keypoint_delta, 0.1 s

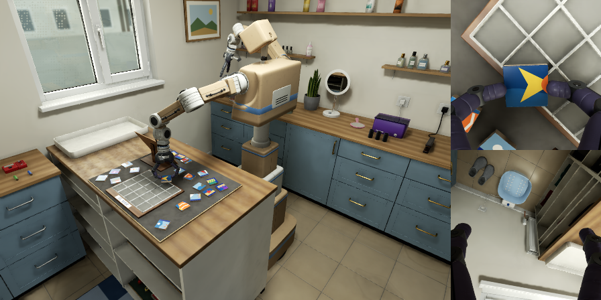R -8 428 1973, -28 96 9, -32 0 -95, 126, tips 0 -74 146, 0 74 147. L -301 776 1144, 3 98 -20, -99 1 -11, 43, tips 0 30 131, 0 -29 131. Base. Camera 1675, 0 47 88, 100 0 0

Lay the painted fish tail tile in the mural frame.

R500500500 L474500453496499520463500480t500488495i500518492 B500500500
